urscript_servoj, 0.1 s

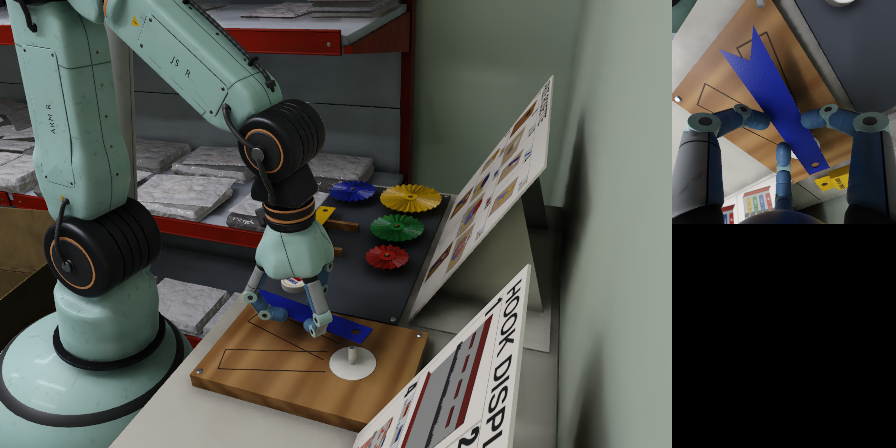R joints 24 -14 133 7 51 -28, 251 -106 50, 1 1 -100, 100 1 1, 38, tips 0 -25 132, 25 15 133, -24 13 132. Torso joints 153. Camera 319 -653 498, -2 87 -49, 100 0 -5
servoj([0.4138, -0.2470, 2.3129, 0.1139, 0.8958, -0.4834])
rq_move(186)
set_thumb([0.000, -0.025, 0.132])
set_index([0.025, 0.015, 0.133])
set_middle([-0.024, 0.013, 0.132])
set_torso([0.153])

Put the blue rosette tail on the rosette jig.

servoj([0.4241, -0.2317, 2.3216, 0.1012, 0.8693, -0.3880])
rq_move(193)
set_thumb([0.000, -0.024, 0.132])
set_index([0.022, 0.013, 0.132])
set_middle([-0.023, 0.013, 0.131])
